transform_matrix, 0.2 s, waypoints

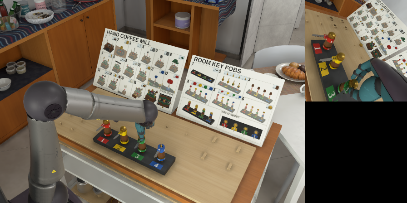R 480 28 946, -1 0 -100, 66 75 -1, 18, tips 15 29 124, 24 62 125, 6 62 125, -10 41 56, -22 41 51. Base. Camera -104 -610 1783, 56 55 -61, 69 -72 -1
matrix: -0.752 0.659 -0.014 0.480 0.660 0.752 -0.003 0.028 0.008 -0.012 -1.000 0.946; gripper: 0.018; thumb: 0.015 0.029 0.124; index: 0.024 0.062 0.125; middle: 0.006 0.062 0.125; ring: -0.010 0.041 0.056; little: -0.022 0.041 0.051
base: 0.000 0.000 0.000

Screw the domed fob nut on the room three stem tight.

matrix: -0.431 0.902 -0.003 0.478 0.902 0.431 0.000 0.028 0.001 -0.003 -1.000 0.946; gripper: 0.003; thumb: 0.017 0.043 0.120; index: 0.023 0.057 0.123; middle: 0.006 0.056 0.123; ring: -0.010 0.043 0.056; little: -0.021 0.041 0.051
